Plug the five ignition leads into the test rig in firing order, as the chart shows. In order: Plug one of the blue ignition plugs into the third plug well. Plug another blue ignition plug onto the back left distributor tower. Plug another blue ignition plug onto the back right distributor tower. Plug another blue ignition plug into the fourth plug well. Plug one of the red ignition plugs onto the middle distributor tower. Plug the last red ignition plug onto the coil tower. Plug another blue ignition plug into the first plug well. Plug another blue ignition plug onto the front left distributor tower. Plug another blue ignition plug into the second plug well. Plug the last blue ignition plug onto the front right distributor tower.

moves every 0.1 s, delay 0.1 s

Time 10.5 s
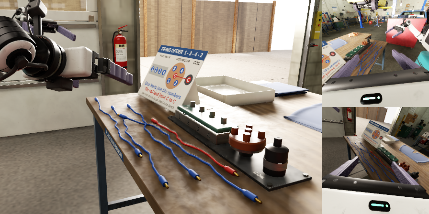C516 R464532410531537588595489471128e386552331 L401512521572528436436489424128e291536562

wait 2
R501502501499500499500
R504504503498500498500
R506506505497500496500
R508509506495500494500
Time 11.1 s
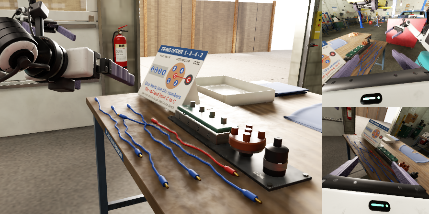C516 R465534411532539587595485472128e387552331 L401512521572528436436489424128e291536562

R510512507493499493500
R512514509492499491500
R514515511491499489500e509500501
R515516512489498487500e511500502
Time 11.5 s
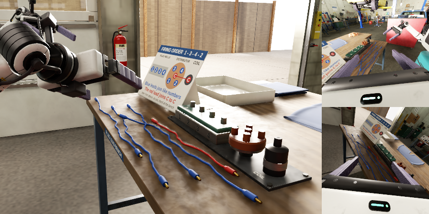C516 R470540415536544582592469476128e390551331 L401512521572528436436489424128e291536562

R516517512488497485500
R516517512486496482500
R517516513485495479500
R518514513483494476500e511498501
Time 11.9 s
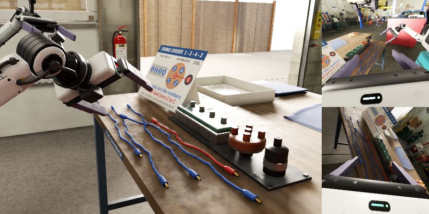C516 R478548421544550575581442491128e395549331 L401512521572528436436489424128e291536562

R518511512482493473500e510499502
R518507512481492471500e509498501
R517503512479491468500e510497501
R515499514478489466500e510496501
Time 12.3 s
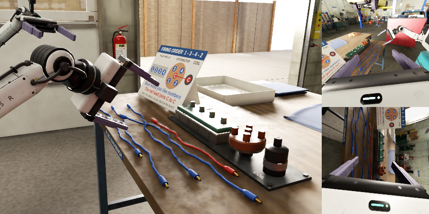C516 R486551427557548566547414522128e399548332 L401512521572528436436489424128e291536562

R511495517477487464500e509496501
R508491520476486462500e509496501
R504487522475485459500e508497501
R502480523475485457500e508497501
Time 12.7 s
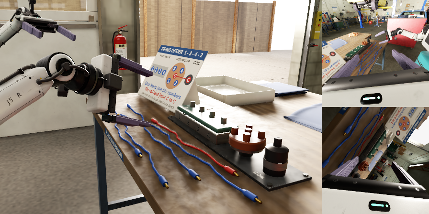C516 R490547435568535565486420558128e404546332 L401512521572528436436489424128e291536562

R499472523476486455500
R497465523476488452500
R494458522477489450500
R490453522480490449500
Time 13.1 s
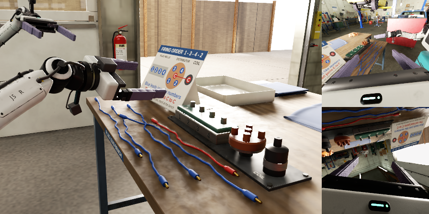C516 R488532446571508570433477570128e408545333 L401512521572528436436489424128e291536562

R483451524482491449500
R477452525484492450500
R470457527486491451500
R465466528486490452500
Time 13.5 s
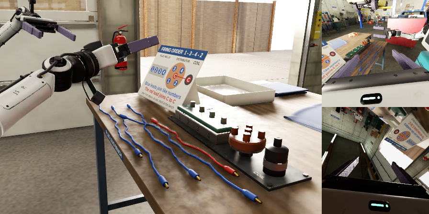C516 R478512457554478581434549557128e412546336 L401512521572528436436489424128e291536562

R461476528485491454500
R459488527485491455500
R460501525484491456500e512500508
R463512523482492457500e512500508
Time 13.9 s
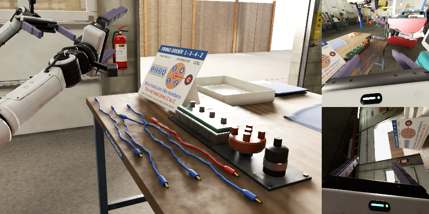C516 R461506469523472593480592533128e418546340 L401512521572528436436489424128e291536562

R469522521481493458500e512498507
R476530517481494460500e511497507
R483535513481494462500e510497507
R490539509481495465500e509497506
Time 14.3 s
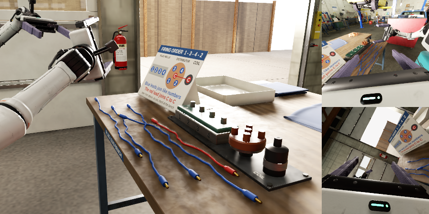C516 R450518477502493600538592506128e422545343 L401512521572528436436489424128e291536562

R497540506481496467500e510496506
R504540502481496469500e510495505
R511538498481497471500e509494505
R515535495482498474500e508495504
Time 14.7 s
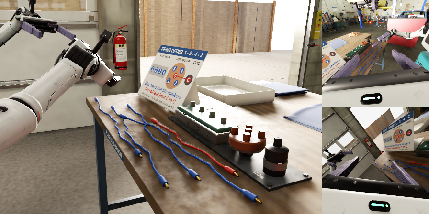C516 R451536478500522597577562486128e426543345 L401512521572528436436489424128e291536562

R518532492483499476500e507495504
R521528490483500478500e506496503
R521524490485500481500e506496504
R520520490487500484500e505496503
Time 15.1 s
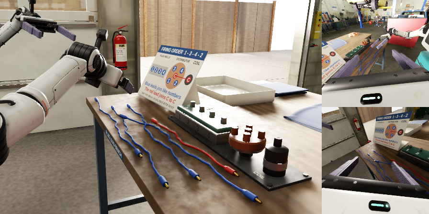C516 R460549474510544589593528475128e429541346 L401512521572528436436489424128e291536562

R519516489488501486500e504496502
R518512490490501488500e504497502
R515509492492500491500e504498503
R512507493493501493500e502500501
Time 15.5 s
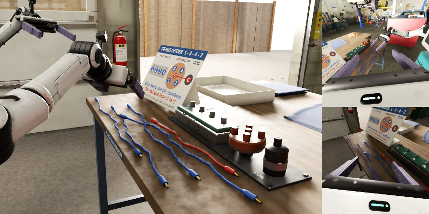C516 R467554470520555581596506472128e431540347 L401512521572528436436489424128e291536562

R508504495495501495500
R504502497498500497500
R502501499499500499500
hold
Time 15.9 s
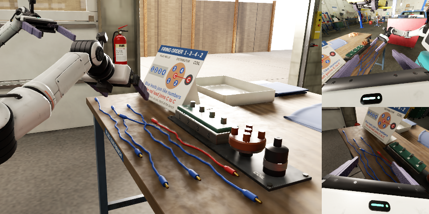C516 R470556468523557579596500472128e431540348 L401512521572528436436489424128e291536562

R500500500
hold
R500500500500500500460 L500501501500500500460
R500500500500500500460 L500506507502498502460
R500500500500500500460 L499512515503495505460
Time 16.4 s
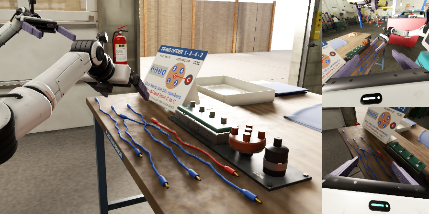C516 R470556468523558578596500471128e431540348 L401514522572530437437490423128e290536562

L499520525505491507500
R500500500500500500460 L499527534508488510460
R500500500500500500460 L498529537509487511460
R500500500500500500460 L497529538508487511460
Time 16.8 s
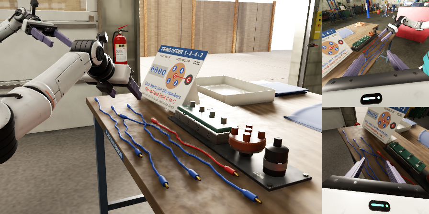C516 R470556468523557578596500472057e431540348 L400524536576545453452490413073e283529563

R500500500500500500471 L497530538508488511460
L497530538509488511476
L497529538509487511500
L496528537508487511500
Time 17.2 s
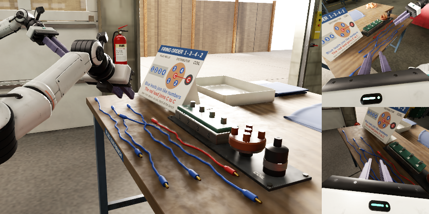C516 R470556468523557578596500472028e431540348 L399537552574562474470496405028e280524563

L496522530506490509500
L498514520505493506500
L499508509
L500502502501499501500
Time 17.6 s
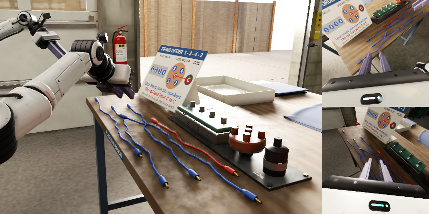C516 R470556468523558578596500471028e431540348 L398544562570571487481500402028e281524563

hold
hold
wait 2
B500500497
B501500489
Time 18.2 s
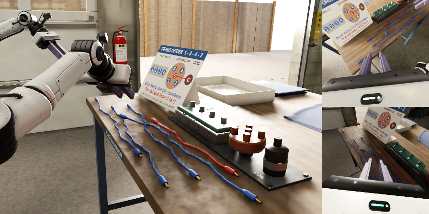C516 R470556468523557578596500471028e431540347 L398544562569571487481500402028e282524564

L500500500 B503500476
R500501499 L501500500 B504500462
B505500450
R500500499 L501500499 B506500441
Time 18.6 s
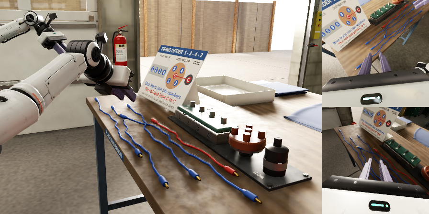C516 R473556457530558576593500463028e422540338 L410544556568571481473500404028e298524569

B507499434
B508499429
R500500499 B508499427
R500500499 B507500428
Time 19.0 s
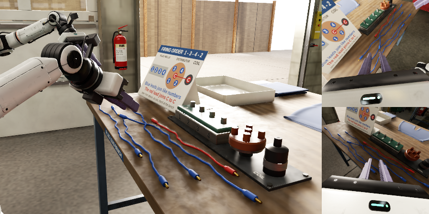C516 R477556429545557568583500445028e402539323 L436544539562571467453500412028e330524575

B507500431
B506500437
B506499446
B505500457
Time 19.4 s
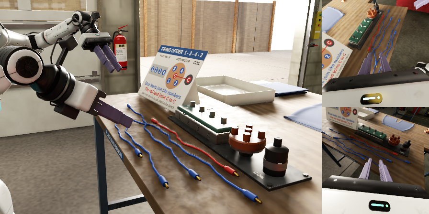C516 R475556401558557558570500429028e381539313 L458544518554571455436500423028e360524575

R500500501 B503500469
L499500501 B501500482
R500500501 B503500494
R501500501 L499500501 B513500500
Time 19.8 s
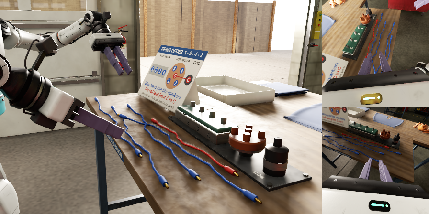C516 R473556390563557553564500423028e374539311 L465544508551571451430500428028e369524573

B527500501
B542500500
B551500500
B555500499
